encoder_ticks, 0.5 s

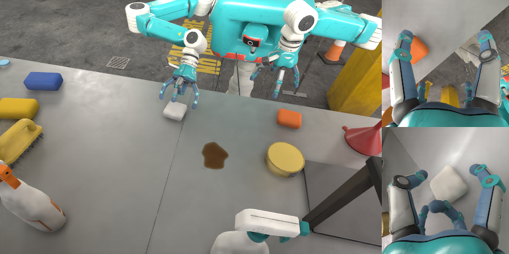R joints 73 63 -61 116 42 -82 -101, 580 -265 41, 74 -12 -66, -65 11 -75, 17, tips 0 -48 123, 60 0 123, 0 -17 79, -60 0 123. L joints 104 31 -66 76 -79 102 -21, 487 47 120, 0 0 -100, 0 -100 0, 126, tips 0 73 123, 73 0 123, 0 -73 123, -73 0 123. Torso joints 349. Camera 1163 -136 595, -65 -8 -76, -19 98 5
2879,2769,1349,3364,2527,1121,901,17,0,-48,123,60,0,123,0,-17,79,-60,0,123,3234,2406,1295,2913,1154,3210,1805,126,0,73,123,73,0,123,0,-73,123,-73,0,123,349

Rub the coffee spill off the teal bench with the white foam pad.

2867,2750,1338,3315,2518,1154,886,17,0,-48,124,60,0,123,0,-17,80,-60,0,123,3234,2406,1295,2913,1154,3210,1805,126,0,73,123,73,0,123,0,-73,123,-73,0,123,349
